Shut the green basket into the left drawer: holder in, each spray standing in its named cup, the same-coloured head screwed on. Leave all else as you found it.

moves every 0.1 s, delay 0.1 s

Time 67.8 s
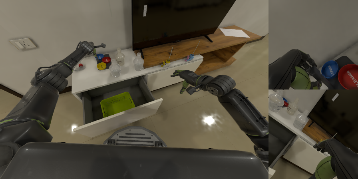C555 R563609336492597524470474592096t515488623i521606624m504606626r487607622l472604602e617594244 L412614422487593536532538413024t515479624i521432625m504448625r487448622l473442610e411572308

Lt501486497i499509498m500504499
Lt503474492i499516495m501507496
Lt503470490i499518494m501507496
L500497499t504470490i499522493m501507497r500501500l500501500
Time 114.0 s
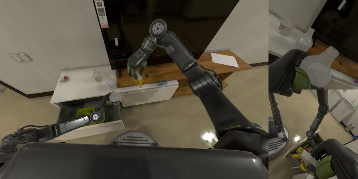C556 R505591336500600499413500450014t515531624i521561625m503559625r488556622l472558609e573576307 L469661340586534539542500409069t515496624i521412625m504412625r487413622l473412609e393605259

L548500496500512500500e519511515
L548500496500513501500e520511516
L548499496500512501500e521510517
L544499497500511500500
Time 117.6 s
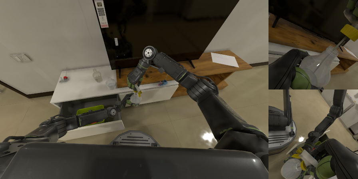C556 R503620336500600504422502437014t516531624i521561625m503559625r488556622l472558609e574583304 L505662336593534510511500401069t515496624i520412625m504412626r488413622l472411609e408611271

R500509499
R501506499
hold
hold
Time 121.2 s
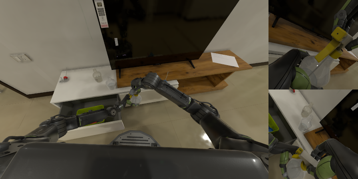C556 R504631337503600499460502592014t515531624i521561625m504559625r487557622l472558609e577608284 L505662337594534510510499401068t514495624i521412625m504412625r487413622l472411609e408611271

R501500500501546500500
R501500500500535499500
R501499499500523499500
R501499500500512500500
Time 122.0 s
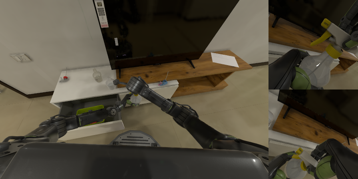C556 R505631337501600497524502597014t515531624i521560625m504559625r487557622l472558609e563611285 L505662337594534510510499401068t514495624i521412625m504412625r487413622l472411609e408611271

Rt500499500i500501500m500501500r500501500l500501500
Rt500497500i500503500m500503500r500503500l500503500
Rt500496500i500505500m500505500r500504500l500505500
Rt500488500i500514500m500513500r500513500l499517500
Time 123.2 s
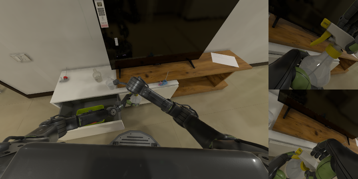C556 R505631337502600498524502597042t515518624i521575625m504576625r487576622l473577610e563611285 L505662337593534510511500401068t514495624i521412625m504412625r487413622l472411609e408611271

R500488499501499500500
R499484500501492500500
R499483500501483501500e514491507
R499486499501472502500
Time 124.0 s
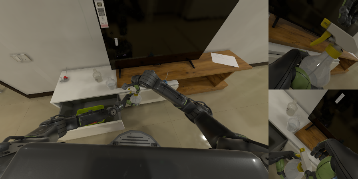C555 R504623337501600499458501591042t515518624i521575625m504576625r487576622l473577610e576606287 L505662337593534510511500401068t514495624i521412625m504412625r487413622l472411609e408611271

R501499499500448501500
R502499499500449501500
R501499499500448501500
R501499499499448501500
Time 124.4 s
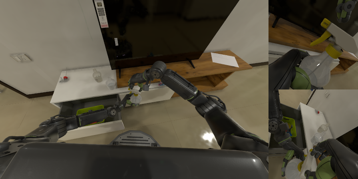C556 R504623336501600500403501525042t515518624i521575625m504576625r487576622l473577610e586595292 L505662337593534510511500401068t514495624i521412625m504412625r487413622l472411609e408611271

R501499499499448501500
R501499499500447501500
R501499499500447501500
R501499499500448500500
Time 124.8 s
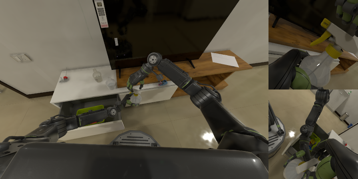C556 R504623336500600500409500458042t515518624i521575625m504576625r487576622l473577610e580590299 L505662337593534510511500401068t514495624i521412625m504412625r487413622l472411609e408611271

R501499499500449500500e466467523
R501502500500456500500e471462521
R502506501501465500500e475472514
R501512500500476500500e480485506
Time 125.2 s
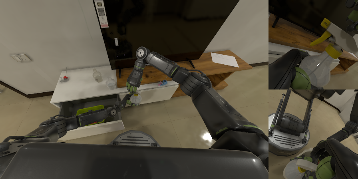C556 R504624336501600500458500409042t515518624i521575625m504576625r487576622l473577610e565577308 L505662336593534510511500401068t514495624i521412625m504412625r487413622l472411609e409611271

R501514499500487500500e487495502
R501513499500494501500
R501510499
hold
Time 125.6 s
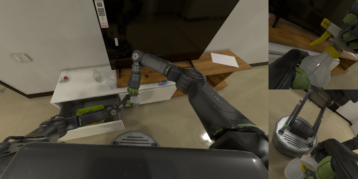C556 R505630336500600499476499403042t515518624i521575625m504576625r487576622l473577610e559574310 L505663336594534510511500401068t514495624i521412625m504412625r487413622l472411609e409611271

R500500500501500500500
hold
hold
Rt500504500i500497501m500497501r500496500l500499500
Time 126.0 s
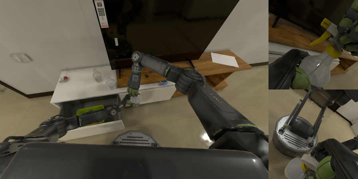C556 R505631336500600500476500403042t515518624i521575625m504576625r487576622l473577610e559574310 L505663336593534510511500401068t514495624i521412625m504412625r487413622l472411609e409612271

Rt500505500i500496501m500496501r500494500l500497500
Rt500505500i500495500m500496500
Rt500505500i500493500m500494500r500494500l500497500
Rt500504500i500493500m500494500r500494500l500497500
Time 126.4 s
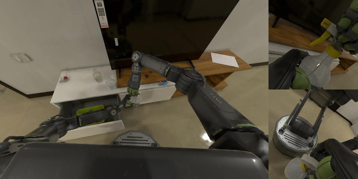C556 R505631336500600500476500403032t515524624i521570626m504571625r487570622l473574610e559574310 L505663336593534510511500401068t514495624i521412625m504412625r487413622l472411609e409612271

Rt499504500i500494500r500494500l500497500
Rt499504500i500493500m500494500r500494500l500497500
Rt500505500i500493500m500494500r500494500l500496500
Rt500505500i500493500m500494500r500494500l500495500
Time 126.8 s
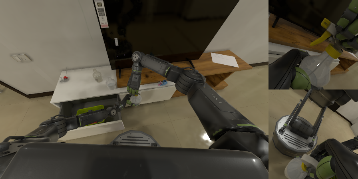C556 R505631336500600500476500403021t515528625i521563626m504564626r487563622l473571610e559574310 L505663336593534510511500401068t515495624i521412625m504412625r487413622l472411609e409612271

Rt500500499i500499499m500494500r500494500l500495500
Rm500494500r500494499l500494499
Rt500504499i500495498m500499499r500494499l500492499
Rt501515496i500489497m500498498r501498499l500489500 L500498499501500500500
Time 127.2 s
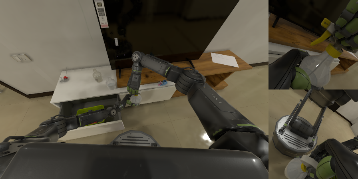C556 R505631336500600500476500403018t515527624i521561625m504558626r487556622l472564609e559574310 L505663336593534510511499401068t515495624i521412625m504412625r487413622l472411609e409612271

Rt502525492i499486496m500497497r501498499
Rt503529490i499484495m500494497r501496499
R501499499500504500500r500496499
R500499499500510500500t503526491i499483494r500496498
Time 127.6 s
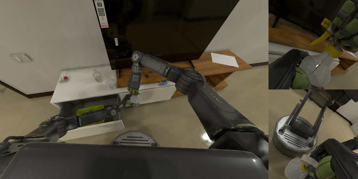C556 R505631336500600500474500404014t515530624i522560626m504559625r487557622l472555610e559575310 L505662336594534510511500401068t515495624i521412625m504412625r487413622l472411609e409611271

R500500499500520500500r501495498 Lt499475498m500508499
R500500499500529500500t503527490r501495498
R500500499500538500500e537509491
R500499499500543500500
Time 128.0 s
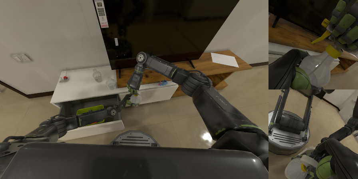C556 R504631336500600500444500417014t515530624i522559626m504559625r488557622l472555610e566577308 L505663336594534510510500401068t515495624i521412625m504412625r487413622l472411609e408611271

R500500499500546500500
R499500500500546500500
R499500500500546500500e536503484
R500500499501546500500
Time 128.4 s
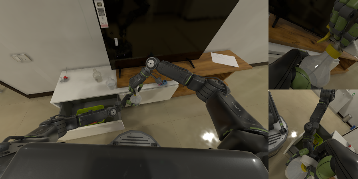C556 R504631336501600499404501471014t515530624i522559626m504559625r488556622l472555610e583581302 L505662336594534510510500401068t514495624i521412625m503412625r487413622l472411609e408611271

R500499499501545500500e525504485
R499499500500544501500
R499500500500544500500t502527490m500495498r500496498
R500500500500544500500
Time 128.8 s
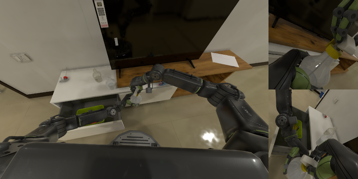C556 R504630336501600500410501544014t515530624i522559626m504559625r487556622l472555610e594583295 L505662336593534510510500401068t513495624i521412625m504412625r487413622l472411609e408611271

R500500501500545500500
R500499502500547500500
R500499502501547500500
R500499501501547500500 L500499500t503475498
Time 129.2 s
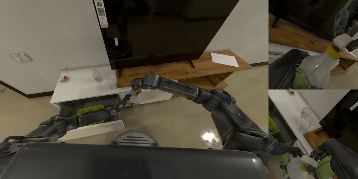C556 R503630336500600499451500587014t515530624i522559626m504559625r487557622l472555610e591589294 L505662337593534510510500401068t513495624i521412625m504412625r487413622l472411609e408611271

R501499501500543499500
R501499501500539499500
R500499501500531499500
R500499500500521499500
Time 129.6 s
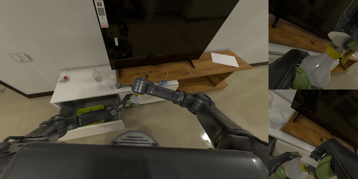C556 R504631337499600500515500599014t515530624i522559626m504559625r487557622l472555610e574598295 L505662337594534510510500401068t514495624i521412625m504412625r487413622l472411609e408611271

R501499500500511499500
hold
hold
R500499499500500500500t503525491m501496499r501496499
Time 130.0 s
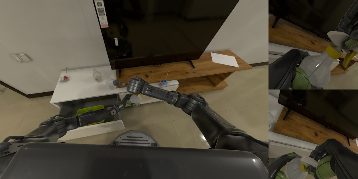C556 R504631337500600500524500597014t515530624i522559626m504559625r487557622l472555610e571599295 L505662337594534510510500401068t514495624i521412625m504412625r487413622l472411609e408611271

Rt501513497i499492498m500498500r500498499
Rt500499500i500501500m499500500r500501500l500501500
Rt500498500i500502500m499502500r500502500l500502500
Rt500496499i500504499m500505499r500504500l500504500
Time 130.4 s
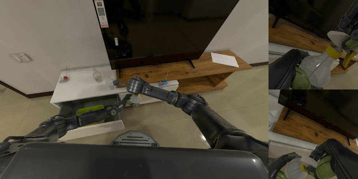C556 R504631337500600500524500597017t515528625i521560626m503559626r487558622l472556610e571599295 L505662337593534510511500401068t514495624i521412625m504412625r487413622l472411609e408611271

Rt500490499i500513499m500512499r500512499l499515500
Rt500488500i500517499m501514500r500517500l500520500
Rt500493500i500512499
Ri500504500l501509499
